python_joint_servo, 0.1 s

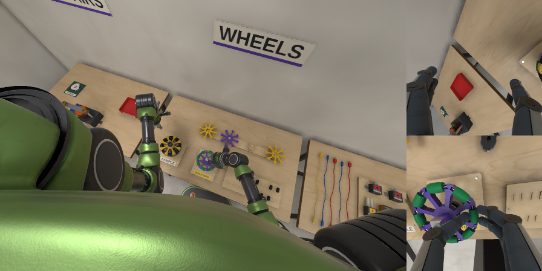R joints -29 -14 91 45 -54 108, 334 7 92, 2 11 -99, -14 -98 -11, 12, tips 0 -16 145, 12 13 146, -12 13 146. L joints 24 0 101 0 -106 0, 488 404 217, 51 23 -83, -75 -34 -56, 126, tips 0 75 145, 12 -74 147, -12 -74 147. Torso joints 831. Base. Camera 89 17 1033, 39 11 -91, 27 -96 0
right.servo_j([-0.514, -0.237, 1.582, 0.780, -0.944, 1.881])
right.gripper.move(0.012)
right.move_thumb(0.000, -0.016, 0.145)
right.move_index(0.012, 0.013, 0.146)
right.move_middle(-0.012, 0.013, 0.146)
left.servo_j([0.422, -0.005, 1.756, 0.000, -1.852, 0.002])
left.gripper.move(0.126)
left.move_thumb(0.000, 0.075, 0.145)
left.move_index(0.012, -0.074, 0.147)
left.move_middle(-0.012, -0.074, 0.147)
torso.move(0.831)
base.move(0.000, 0.000, 0.000)

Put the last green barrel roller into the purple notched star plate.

right.servo_j([-0.514, -0.236, 1.581, 0.780, -0.944, 1.881])
right.gripper.move(0.010)
